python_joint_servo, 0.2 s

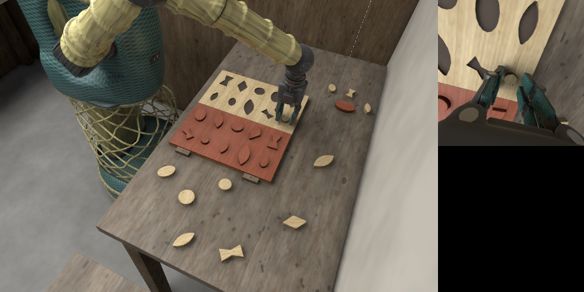R joints 136 9 33 98 -37 -51 133, 748 -12 46, 1 1 -100, 100 4 1, 37. Torso joints 475. Base. Camera 906 -813 852, -29 55 -78, 88 47 0
arm.servo_j([2.368, 0.150, 0.582, 1.710, -0.647, -0.896, 2.319])
arm.gripper.move(0.037)
torso.move(0.475)
base.move(0.000, 0.000, 0.000)

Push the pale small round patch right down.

arm.servo_j([2.374, 0.151, 0.586, 1.706, -0.642, -0.908, 2.309])
